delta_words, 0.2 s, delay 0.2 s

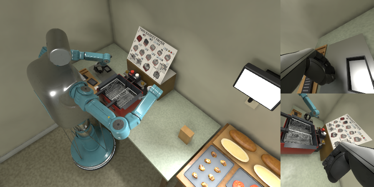R 59 1007 756, 0 100 0, -3 0 100, 0, tips 21 44 81, 17 48 124, 6 44 75. L -403 1298 1310, 0 100 0, 98 0 -22, 28, tips 16 -25 124, 21 -69 125, 4 -68 125. Base. Camera 2139, -1 78 62, 100 1 0

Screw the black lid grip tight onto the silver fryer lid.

R right 0t500500500i500501500m500500500 L right 1 away 1 cw 41 close 18t503462484i499525490m501513495 B500500500
